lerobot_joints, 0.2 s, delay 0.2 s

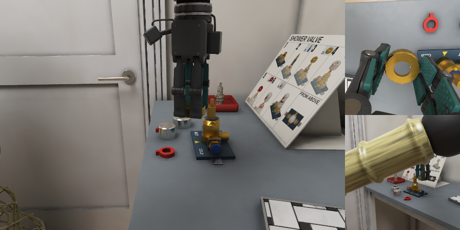R joints 155 66 34 105 -67 -90 -111, 639 -498 149, 0 0 -100, 67 74 0, 48. Torso joints 469. Base. Camera 428 -877 278, 39 86 -33, 91 -41 -1
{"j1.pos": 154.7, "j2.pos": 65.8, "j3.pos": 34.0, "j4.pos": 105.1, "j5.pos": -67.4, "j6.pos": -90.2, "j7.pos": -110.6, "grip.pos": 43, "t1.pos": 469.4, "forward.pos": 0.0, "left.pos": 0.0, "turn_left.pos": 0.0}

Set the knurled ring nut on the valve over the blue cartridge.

{"j1.pos": 145.0, "j2.pos": 57.4, "j3.pos": 41.5, "j4.pos": 98.6, "j5.pos": -64.1, "j6.pos": -87.6, "j7.pos": -146.6, "grip.pos": 35, "t1.pos": 470.0, "forward.pos": 0.0, "left.pos": 0.0, "turn_left.pos": 0.0}
